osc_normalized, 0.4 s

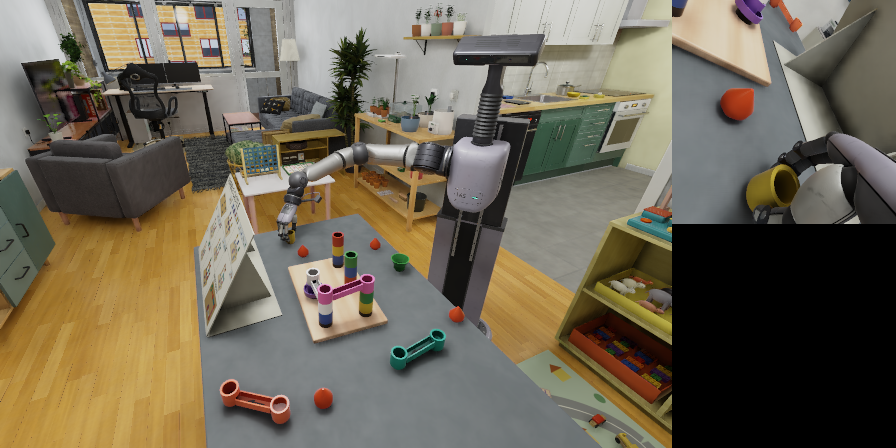R 422 -538 29, 0 1 -100, 100 7 0, 28, tips 12 18 104, 20 58 105, 5 59 105, -8 34 55. Base. Camera 1173 123 636, -74 -46 -49, -52 85 0

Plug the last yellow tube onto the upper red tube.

[0.049, 0.240, 0.282, 0.000, 0.000, 0.000, 0.70, 0.005, 0.052, -0.020, -0.006, -0.033, -0.014, 0.000, -0.030, -0.012, 0.000, 0.000, -0.017, 0.000, 0.000, 0.000]
